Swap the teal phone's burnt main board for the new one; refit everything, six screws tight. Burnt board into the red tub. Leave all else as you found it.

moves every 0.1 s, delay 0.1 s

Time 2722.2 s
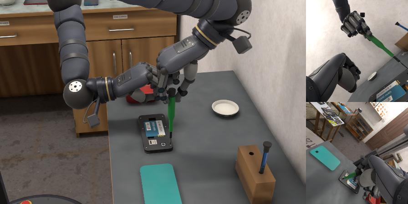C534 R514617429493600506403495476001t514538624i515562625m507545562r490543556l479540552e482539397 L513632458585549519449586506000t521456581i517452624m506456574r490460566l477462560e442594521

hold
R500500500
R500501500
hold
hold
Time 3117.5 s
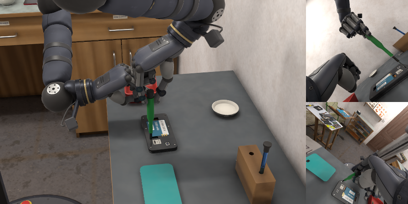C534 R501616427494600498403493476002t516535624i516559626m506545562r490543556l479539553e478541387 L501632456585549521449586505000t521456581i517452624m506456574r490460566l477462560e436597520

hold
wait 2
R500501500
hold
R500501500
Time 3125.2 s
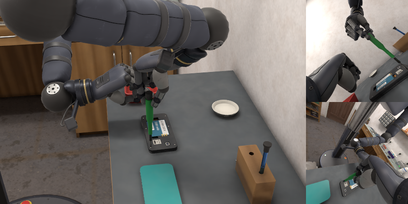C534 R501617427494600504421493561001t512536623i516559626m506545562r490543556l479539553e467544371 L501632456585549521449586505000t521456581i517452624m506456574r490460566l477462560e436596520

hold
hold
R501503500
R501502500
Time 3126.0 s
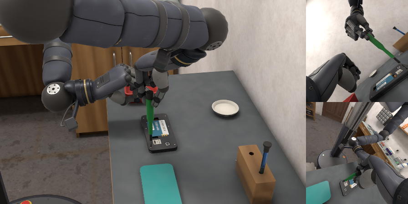C534 R501617427494600504424493564002t514535624i516559626m506545562r490543556l479539553e466544370 L501632456585549521449586505000t521456581i517452624m506456574r490460566l477462560e436596520

R500496500
hold
hold
hold
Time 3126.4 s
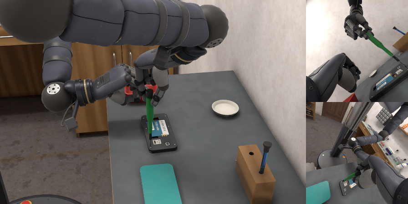C534 R501616427494600504424493564002t516535624i516559626m506545562r490543556l479539553e466544370 L501632456585549521449586505000t521456581i517452624m506456574r490460566l477462560e436596520

R500501500
hold
R500501500
hold
hold
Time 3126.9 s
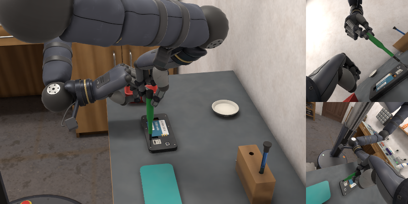C534 R501616427494600504424493564002t516535624i516559626m506545562r490543556l479539553e466544370 L501632456585549521449586505000t521456581i517452624m506456574r490460566l477462560e436596520

hold
R500489501 L500497500
R501477500 L500493500
R504471498e501484494 L501491500
R508472495e502484496 L501490498500501500500
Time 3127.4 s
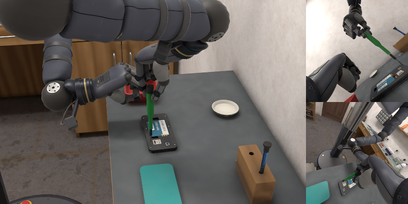C534 R502612427494600504424493564002t516535624i516559626m506545562r490543556l479539553e466542369 L501631456585549521449586505000t521456581i517452624m506456574r490460566l477462560e436596521

R517475491e506487502 L503490495500504500500
R524478487e508490506 L504491493500506500500
R528480486501501500500e509489508 L505491492500506500500
R529482485500502500500e509490510 L505491491500506500500
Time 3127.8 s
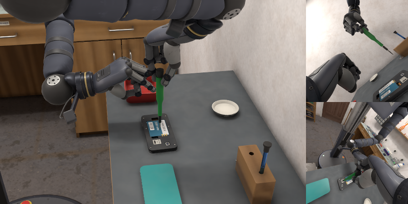C534 R509600423494600504424493564002t516535624i516559626m506545562r490543556l479539553e469535370 L502626453586549516449586509000t521456581i517452624m506456574r490460566l477462560e438596524

R527485486500507500500 L505491491500507500500
R525488488500513500500 L504491491500507500500
R521492490500517500500 L504491491500507500500
R518496492500518500500 L505491491500507500500
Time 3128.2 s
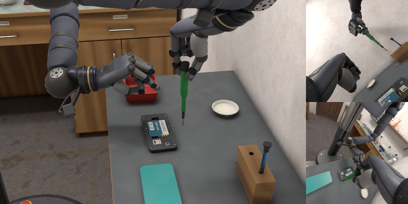C534 R520594418495600505431493572002t516535624i516559626m506545562r490543556l479539553e471533372 L504623450587549508450586513000t521456581i517452624m506456574r490460566l477462560e441595526

R514499494499518500500 L506491491499507500500
R513499495499518500500 L505491491499506500500
R511500496500518499500 L503494495500504500500
R510500496500519499500e493498489
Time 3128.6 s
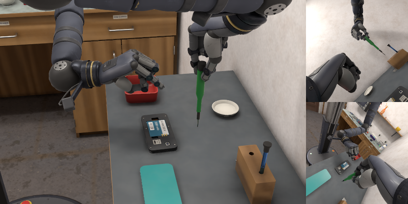C534 R527593415496600506453493588002t516535624i516559626m506545562r490543556l479539553e470533371 L506619445587549499452586517000t521456581i517452624m506456574r490460566l477462560e444594528

R510500497500519500500
R510500497500518500500 L499500500
R509502497500518499500
R509502497500518499500
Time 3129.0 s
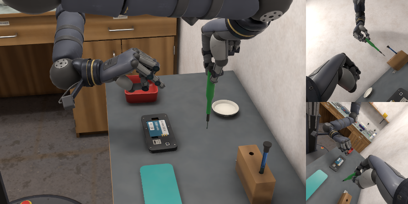C534 R531593413498600507479493597002t516535624i516559626m506545562r490543556l479539553e467533367 L507618445587549498452586518000t521456581i517452624m506456574r490460566l477462560e445594528

R509501497500518500500
R509501498500518500500
R509501497500518499500e492497490
R509501497500518499500e491496490
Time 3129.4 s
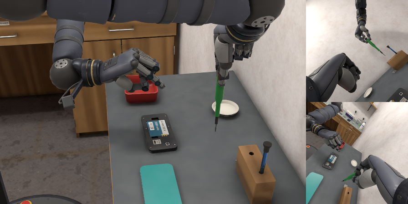C534 R536594412500600507509493599002t516535624i516559626m506545562r490543556l479539553e463533362 L507618445587549498452586518000t521456581i517452624m506456574r490460566l477462560e445594528

R509500497500519500500e491497491
R509501498501518500500e493498493
R509502498500518500500
R509501498500518500500
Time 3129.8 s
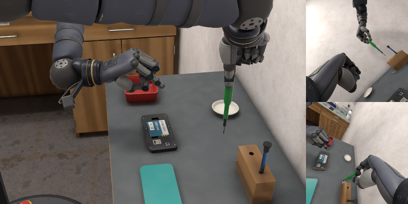C534 R539594410502600507532493594002t516535624i516559626m506545562r490543556l479539553e460532360 L507618445587549498452586518000t521456581i517452624m506456574r490460566l477462560e445594528

R509501497500518499500
R509501497500518499500
R509501498500518500500
R509501497500519500500
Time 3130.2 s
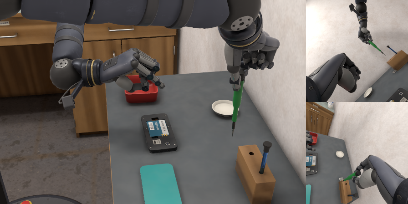C534 R544595409504600506559493580002t516535624i516559626m506545562r490543556l479539553e458530357 L507618445587549498452586518000t521456581i517452624m506456574r490460566l477462560e445594528

R509502497499519500500e500487498
R509501498500518500500e502487500
R509500498500518500500e503488501
R509501498500519500500e505488503 Le503499500
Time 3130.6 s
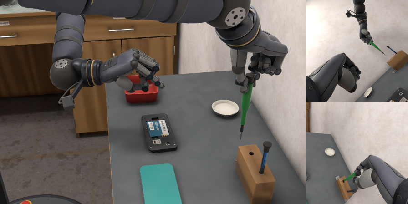C534 R548596408505600505579493561002t516535624i516559626m506545562r490543556l479539553e459525357 L507618445587549498452586518000t521456581i517452624m506456574r490460566l477462560e445594528

R510501497500519500500e507488505
R510501498500518500500
R509505498500518500500
R508508498500518500500
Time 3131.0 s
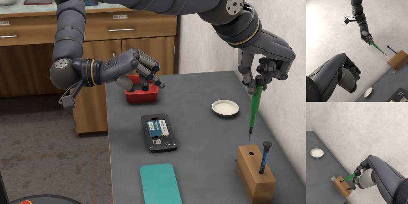C534 R552596406506600503591493541002t516535624i516559626m506545562r490543556l479539553e461522359 L507618445587549498452586518000t521456581i517452624m506456574r490460566l477462560e445594528

R506511499500512499500
R503513499500506499500
R501509499500502500500
hold
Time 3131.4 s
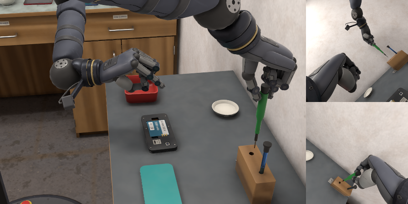C534 R554602406507600502597493523002t516535624i516559626m506545562r490543556l479539553e463524361 L507618445587549498452586518000t521456581i517452624m506456574r490460566l477462560e445594528

hold
hold
R498501501
R496503502
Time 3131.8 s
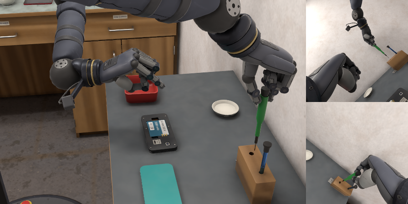C534 R554602406507600502597493524002t516535624i516559626m506545562r490543556l479539553e463524361 L507618445587549498452586518000t521456581i517452624m506456574r490460566l477462560e445594528

R496506501
R498509501
R499511500
R500513501
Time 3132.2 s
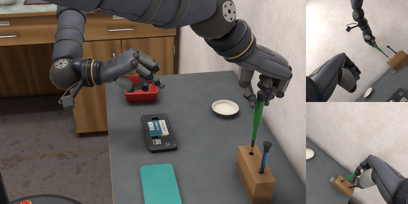C534 R553605406507600502597493524002t516535624i516559626m506545562r490543556l479539553e463526361 L507618445587549498452586518000t521456581i517452624m506456574r490460566l477462560e445594528

R500514501
R500514500
R500513499e503504504
R499513500
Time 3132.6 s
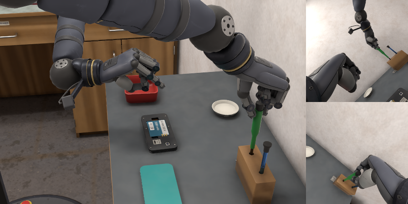C534 R553611406507600502597493524002t516535624i516559626m506545562r490543556l479539553e464529362 L507618445587549498452586518000t521456581i517452624m506456574r490460566l477462560e445594528

R500508500
hold
hold
hold
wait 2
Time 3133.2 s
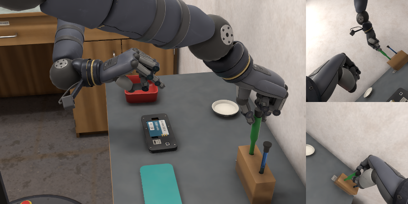C534 R553614406507600502597493524002t516535624i516559626m506545562r490543556l479539553e465530364 L507618445587549498452586518000t521456581i517452624m506456574r490460566l477462560e445593528

R500499500
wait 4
R500500501
hold
hold
hold
R500500500
R500501500
R500502500
hold
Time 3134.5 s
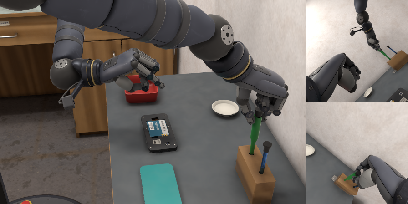C534 R553614406507600502597493524002t516535624i516559626m506545562r490543556l479539553e465530364 L507618445587549498452586518000t521456581i517452624m506456574r490460566l477462560e445593528

hold
R500500500
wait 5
R499500500
hold
hold
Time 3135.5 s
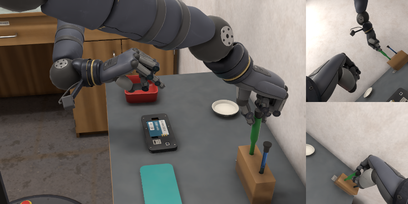C534 R553614406507600502597493524002t516535624i516559626m506545562r490543556l479539553e465531364 L507618445587549498452586518000t521456581i517452624m506456574r490460566l477462560e445593528

hold
R500500500
R500501500
R500502500
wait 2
R500500500
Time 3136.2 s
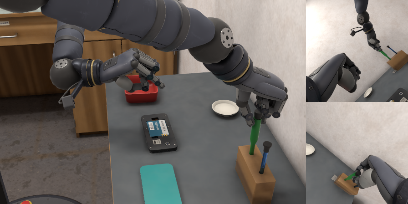C534 R553615406507600502597493524002t516535624i516559626m506545562r490543556l479539553e465531364 L507618445587549498452586518000t521456581i517452624m506456574r490460566l477462560e445593528

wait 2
R500504500
R500508500
R499508500
R500505500
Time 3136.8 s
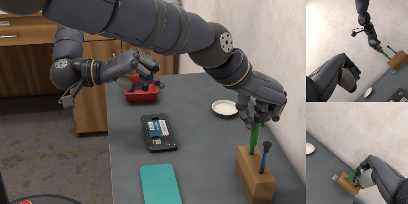C534 R553618406507600502597493524002t516535624i516559626m506545562r490543556l479539553e465533365 L507618445587549498452586518000t521456581i517452624m506456574r490460566l477462560e445593528

R500503500
hold
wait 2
Rt502511496i502488496l500499501
Rt499500500i500499500l500500501
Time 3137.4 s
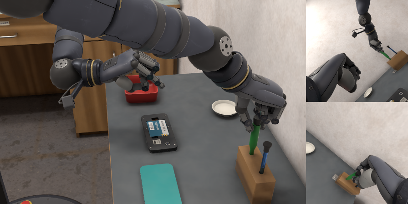C534 R553618406507600502597493524002t516535624i516559626m506545562r490543556l479539553e465533365 L507618445587549498452586518000t521456581i517452624m506456574r490460566l477462560e445593528

Rt500498500i500501500l500501500
Rt500498500i499503500l500501500
Rt501497500i500504500
Rt500493500i499509499m500500502r500499502l501500501
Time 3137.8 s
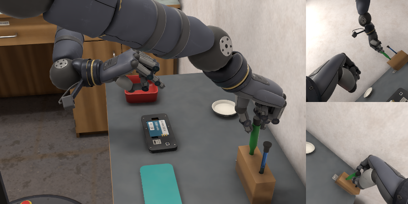C534 R553618406507600502597493524006t515532624i516561626m506545562r490543556l478540553e465533365 L507618445587549498452586518000t521456581i517452624m506456574r490460566l477462560e445593528

Rt500490500i500511499m500497504r500498506l501500502
Rm500500506r500499504
Ri500504500m500500506r501497504
Rt499498500m500500506r500498504l500500502
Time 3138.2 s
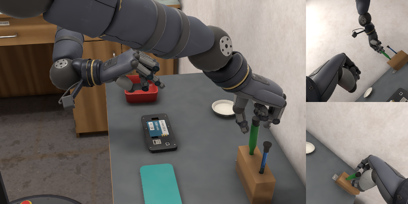C534 R553618406507600502597493524019t516523624i516572625m506543566r490542560l478539555e465533365 L507618445587549498452586518000t521456581i517452624m506456574r490460566l477462560e445593528

Rm500500505r500499505
Rm500500504
Rr500500502l501500502
Rr500500501
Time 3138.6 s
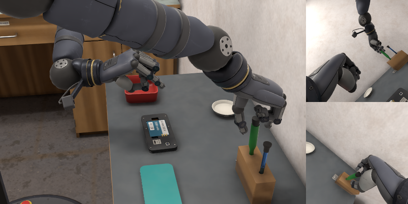C534 R553618406507600502597493524022t515521624i515573625m506544573r490540565l478539557e465533365 L507618445587549498452586518000t521456581i517452624m506456574r490460566l477462560e445593528

Rm500500501
Rl500500501
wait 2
R500488501
R499477501
R494473500
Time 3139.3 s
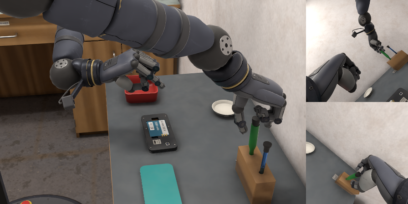C534 R553617406507600502597493524022t515521624i515573625m506544574r490540566l478539559e465532364 L507618445587549498452586518000t521456581i517452624m506456574r490460566l477462560e445593528

R486476499
R474485497e483490481
R464497495e477495478
R459507493500501501500
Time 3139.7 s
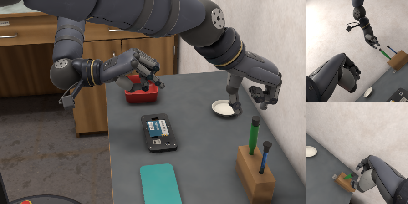C534 R547607406507600502597493524022t515521624i515573625m506544574r490540566l478539559e460527358 L507618445587549498452586518000t521456581i517452624m506456574r490460566l477462560e445594528

R461512491500502501500
R465518489500502502500
R468523488500503503500
R470526487500503502500
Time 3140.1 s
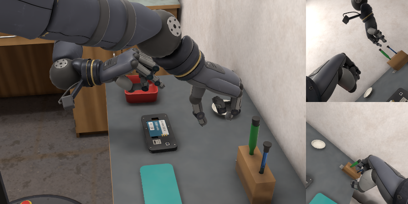C534 R530612402506600501597494521022t515521624i515573625m506544574r490540566l478539559e448530350 L507618445587549498452586518000t521456581i517452624m506456574r490460566l477462560e445594528

R470526486499503502500
R470526485499504502500
R471526485500504502500
R471527485500504502500
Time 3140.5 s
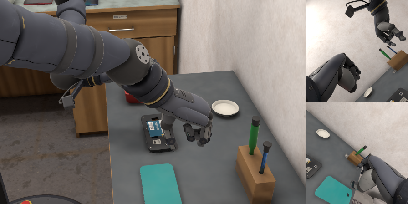C534 R517623396503600500599497516022t515521624i515573625m506544574r490540566l478539559e440535346 L507618445587549498452586518000t521456581i517452624m506456574r490460566l477462560e445594528

R473525487500503502500
R483515492500502502500e493503498
R494505497e499498499
hold
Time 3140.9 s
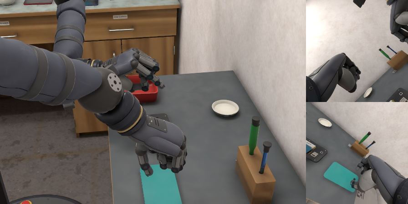C534 R506633391500600501599500512022t515521624i515573625m506544574r490540566l478539559e433537344 L506618445587549498452586518000t521456581i517452624m506456574r490460566l477462560e445594528

hold
hold
hold
Rt500499501i500502501m500500501
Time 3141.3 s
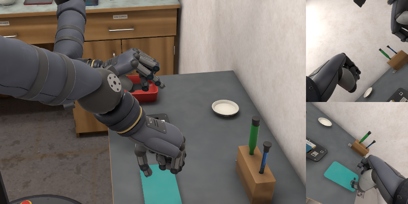C534 R506633391500600501599500512022t515521624i515573625m506544574r490540566l478539559e434537344 L507618445587549498452586518000t521456581i517452624m506456574r490460566l477462560e445594528

Rt500492502i501510502m499501512
Rt500480502i502519502m498509532
Rt500472499i505527499m499537547
Rt501475497i505522497m499558539
